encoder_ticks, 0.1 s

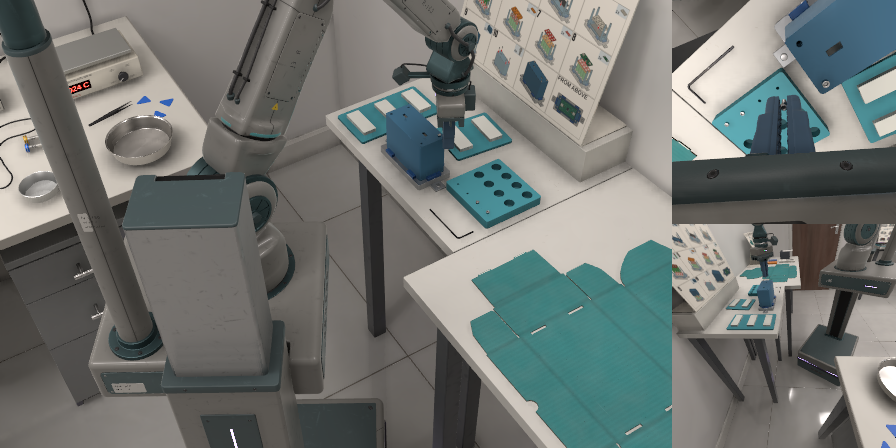R joints 48 28 -2 112 1 39 -139, 364 -353 921, 0 -1 -100, 100 -2 0, 5. Torso joints 525. Base. Camera -835 -232 1899, 71 6 -70, 2 -100 -6
2589,2371,2027,3327,2058,2489,472,5,525,0,0,2048

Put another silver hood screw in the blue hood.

2583,2357,2060,3319,2041,2513,416,0,525,0,0,2048
